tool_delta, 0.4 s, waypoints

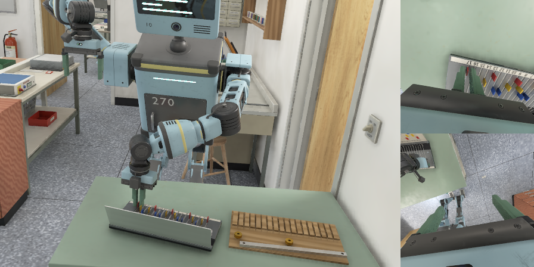R -387 307 1322, 0 100 0, -99 0 10, 110. L -157 700 1142, -1 100 0, 97 0 -25, 11. Base. Camera 1477, 3 35 94, 100 -8 0

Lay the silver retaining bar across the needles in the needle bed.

R500500500 L498507426500500496496
